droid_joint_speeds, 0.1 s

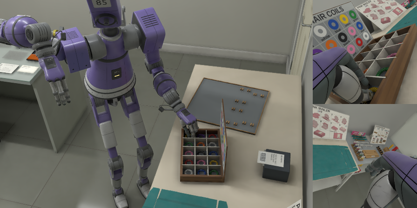R joints 17 126 28 101 116 -71 27, 431 -321 572, 0 0 -100, 100 0 0, 96, tips 15 -12 123, 21 106 124, 4 106 125, -13 107 122. L joints -10 13 -2 120 -19 -38 39, 381 240 36, 38 3 -93, -89 -25 -37, 4, tips 15 -33 125, 16 -60 125, 6 -44 74, -10 -40 66. Torso joints 490. Base. Camera 1574 -434 1397, -71 30 -64, 43 90 -6

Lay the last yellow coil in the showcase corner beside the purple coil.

[0.00, 0.00, 0.00, 0.00, 0.00, 0.00, 0.00, 0.00, 0.000, 0.000, 0.000, 0.000, 0.000, 0.000, 0.000, 0.000, 0.000, 0.000, 0.000, 0.000, -0.01, 0.10, 0.00, 0.35, 0.15, -0.33, -0.08, 0.96, 0.000, 0.000, 0.000, 0.000, 0.000, 0.000, 0.000, 0.000, 0.000, 0.000, 0.000, 0.000, 0.000, 0.000, 0.000, 0.00]
